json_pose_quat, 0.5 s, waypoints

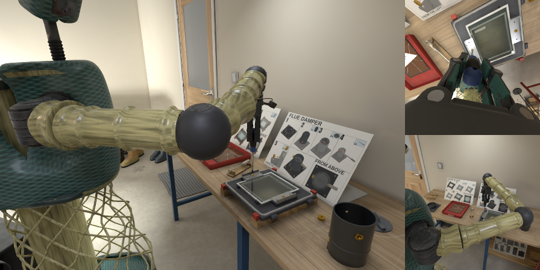R 759 -30 247, -1 1 -100, -31 -95 0, 31. Base. Camera 518 -896 568, 3 94 -33, 100 -6 -6
{"arm": {"position": [0.759, -0.030, 0.247], "rotation": [0.003, -0.988, 0.155, 0.003], "gripper": 0.031}, "base": [0.000, 0.000, 0.000]}

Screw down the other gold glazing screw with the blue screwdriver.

{"arm": {"position": [0.759, -0.029, 0.246], "rotation": [-0.001, -0.934, -0.357, 0.003], "gripper": 0.022}}
